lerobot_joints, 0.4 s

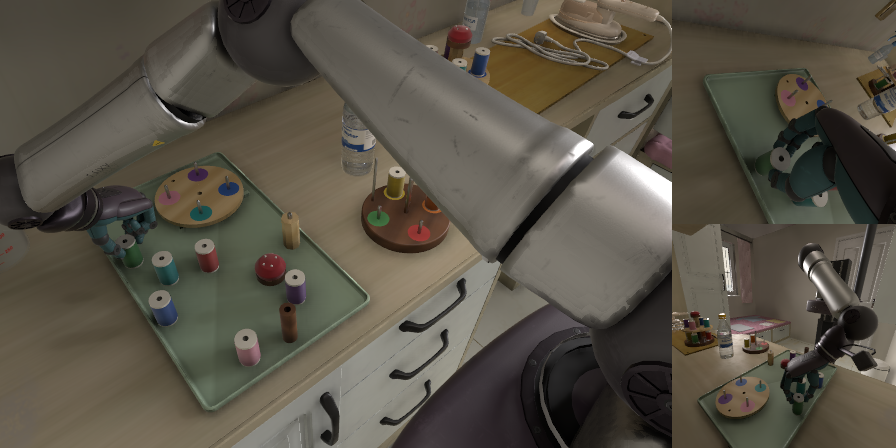R joints -7 80 43 60 90 -73 -58, 664 191 52, 0 0 -100, 58 -82 0, 21, tips 15 28 124, 24 64 126, 6 62 125, -10 40 64, -21 40 58. Torso joints 755. Base. Camera 80 247 613, 54 -43 -72, -61 -79 2
{"j1.pos": -7.3, "j2.pos": 80.2, "j3.pos": 42.8, "j4.pos": 59.9, "j5.pos": 90.4, "j6.pos": -73.3, "j7.pos": -57.6, "grip.pos": 21, "thumb_x.pos": 15.1, "thumb_y.pos": 27.8, "thumb_z.pos": 124.1, "index_x.pos": 23.8, "index_y.pos": 64.4, "index_z.pos": 125.6, "middle_x.pos": 5.9, "middle_y.pos": 62.4, "middle_z.pos": 125.1, "ring_x.pos": -9.8, "ring_y.pos": 39.9, "ring_z.pos": 64.1, "little_x.pos": -21.2, "little_y.pos": 39.6, "little_z.pos": 58.0, "t1.pos": 754.6, "forward.pos": 0.0, "left.pos": 0.0, "turn_left.pos": 0.0}

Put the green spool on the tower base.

{"j1.pos": -6.3, "j2.pos": 78.1, "j3.pos": 43.3, "j4.pos": 61.8, "j5.pos": 91.0, "j6.pos": -74.2, "j7.pos": -57.8, "grip.pos": 5, "thumb_x.pos": 16.8, "thumb_y.pos": 45.0, "thumb_z.pos": 119.3, "index_x.pos": 22.8, "index_y.pos": 54.5, "index_z.pos": 122.5, "middle_x.pos": 5.9, "middle_y.pos": 55.0, "middle_z.pos": 122.1, "ring_x.pos": -9.7, "ring_y.pos": 39.9, "ring_z.pos": 59.8, "little_x.pos": -20.9, "little_y.pos": 39.7, "little_z.pos": 54.5, "t1.pos": 754.7, "forward.pos": -0.2, "left.pos": 0.0, "turn_left.pos": 0.0}
